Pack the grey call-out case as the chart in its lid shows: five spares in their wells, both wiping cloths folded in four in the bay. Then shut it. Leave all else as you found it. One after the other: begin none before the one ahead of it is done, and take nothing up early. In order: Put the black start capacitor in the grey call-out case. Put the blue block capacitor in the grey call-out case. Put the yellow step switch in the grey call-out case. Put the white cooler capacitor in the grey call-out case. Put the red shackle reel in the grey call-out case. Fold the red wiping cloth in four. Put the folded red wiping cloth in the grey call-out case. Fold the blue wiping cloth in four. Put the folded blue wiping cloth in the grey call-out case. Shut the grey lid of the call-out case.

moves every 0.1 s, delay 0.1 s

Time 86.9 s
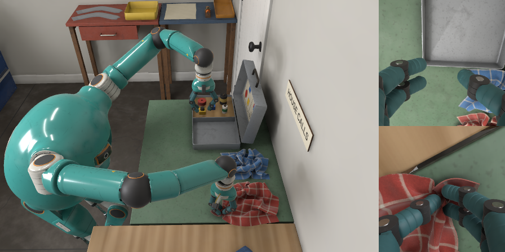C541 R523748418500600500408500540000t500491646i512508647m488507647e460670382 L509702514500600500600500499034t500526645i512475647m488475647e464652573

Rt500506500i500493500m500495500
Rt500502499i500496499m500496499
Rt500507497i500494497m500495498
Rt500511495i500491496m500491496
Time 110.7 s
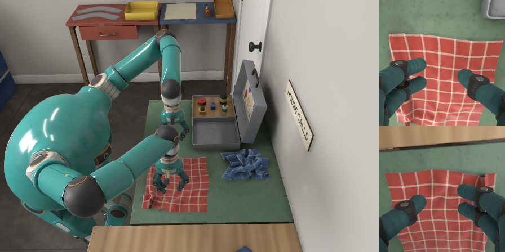C541 R479718421500600500400500502035t500474646i512525647m488526647e436647361 L479716483501600500600499500034t500526645i512475647m488475647e471648557

R493552513499501500500 L494552495500502501500
R493548513 L494549495e513517487
R495541509500501499500 L495541497500501500500
R498532504 L497530498
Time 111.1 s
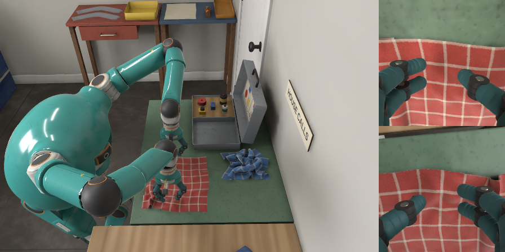C541 R475742427500600499400500503035t500474646i512525647m488526647e445655365 L476740481500600500600500497034t500526645i512475647m488475647e477657551

R499523501 L499522500
R500516500 L500515500
R500508500 L500508500
hold
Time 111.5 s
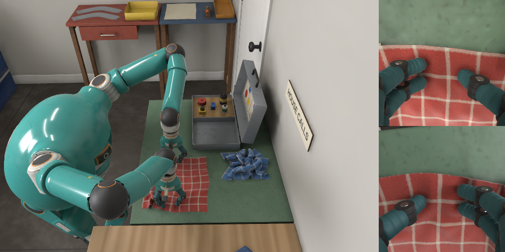C541 R475748428500600499400500503034t500473646i512524646m488525646e447658366 L476746481500600500600500497034t500526645i512475646m488475646e479661550

Rt500501499
hold
Rt500505500i500497501m500497501 Lt500496500i500504500m500504500
Ri500496500m500496500
R501503500t500504500 Lt500496500i500504500m500504500
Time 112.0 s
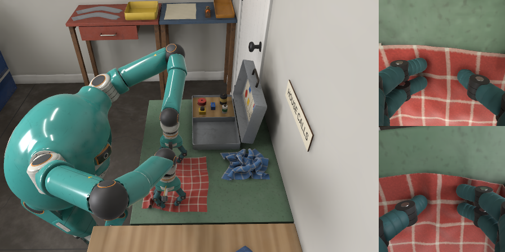C541 R474748428500600500400500503031t500476645i512523646m488524646e447658366 L476746481500600500600500497031t500525645i512476646m488477646e479661550

Rt500505500i500495500m500496500 Lt500496500i500504500m500504500
Rt500505500m500496501 Lt500496500i500504500m500504500
Rt500505500i500496501 Lt500496500i500504500m500504500
Rt500505500i500496501m500496501 Lt500496500i500504500m500504500
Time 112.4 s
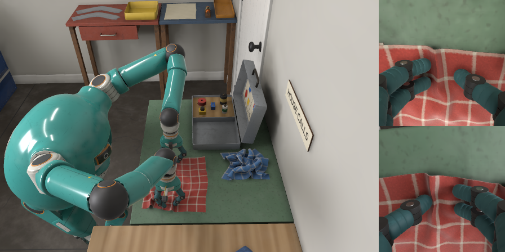C541 R475748428500600500400500503022t500481646i512519646m488521646e447658366 L476746481500600500600500497023t500521645i512481646m488481646e479661550

Rt500505500i500495500m500495500 Lt500496500i500504500m500504500
Rt500505500i500495500m500495500 Lt500496500i500504500m500504500
Rt500505500i500495500m500495500 Lt500496500i500504500m500504500
Rt500505500i500495500m500495500 Lt500496500i500504500m500504500
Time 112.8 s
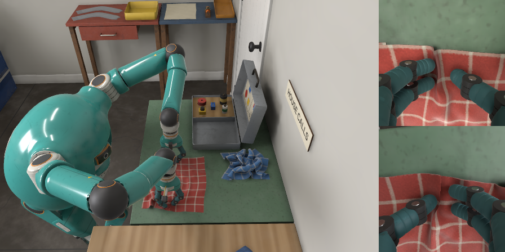C541 R475748428500600500400500503011t500487646i512514646m488516646e447658366 L476746481500600500600500497014t500517645i512485646m488486646e479661550

Rt500505500i500495500m500495500 Lt500496500i500504500m500504500
Rt500505500i500495500m500495500 Lt500496500i500504500m500504500
Rt500506500i500495500m500495500 Lt500496500i500504500m500504500
Rt500506500i500495500m500496500 Lt500496500i500504500m500504500
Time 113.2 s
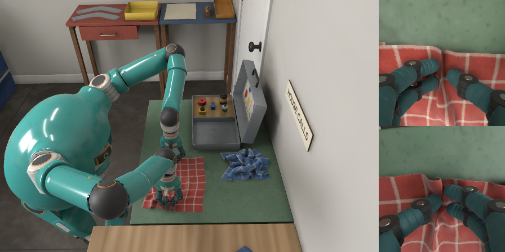C541 R475748428501600500400501503001t500492646i512509646m488511646e447658366 L476746481500600500600500497006t500513645i512490646m488490646e479661550

Rt500506499i500495500m500495500 Lt500496500i500504500m500505500
Rt500501499i500495500m500495500 Lt500496500i500504500m500505500
Ri500496500m500494500 Lt500501500i500504500m500505500
Ri500499499m500493499 Li500504500m500506500
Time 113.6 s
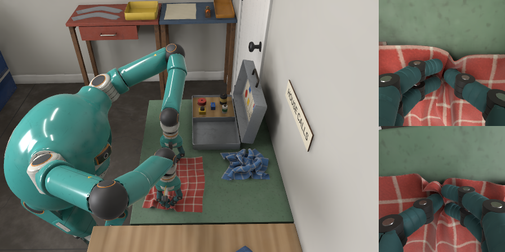C541 R475748428501600500400501503000t500492647i512507647m488509647e447658366 L476746481500600500600500497001t500511645i512493646m488492647e479661550

Rt500505498i500498499m500498499 Li500504500m500501500
Rt500508497i500495498m500496498 Li500504500
Rt500511495i500492497m500494497 Lt500499500i500500499m500502499
Rt500511495 Lt500495499i500502499m500505499
Lt500492497i500504498m500507497
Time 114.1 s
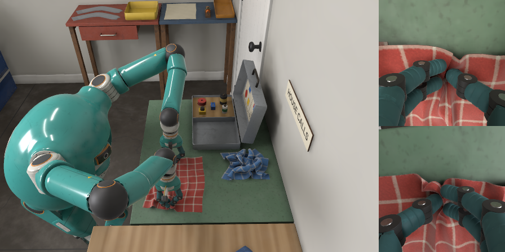C541 R475748428501600500400501503000t500492646i512507647m488508647e447658366 L476746481500600500600500497001t500513646i512497646m488494647e479661550

Lt500492497i500505498m500508497
Lt500493497
hold
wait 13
R500490499 L501489500
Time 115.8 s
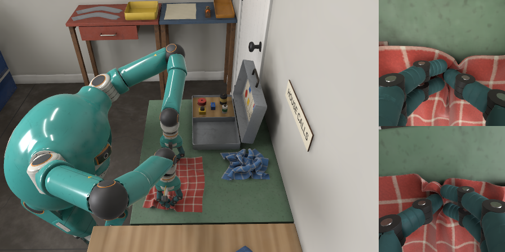C541 R475748428501600500400501503000t500492646i512507647m488508647e447658366 L476746481500600500600500497000t500511645i512497646m488496646e479661550

R500477499e492486498 L501475500
R498468499 L498467499
R494466497 L495467497
R488466492 L489467493
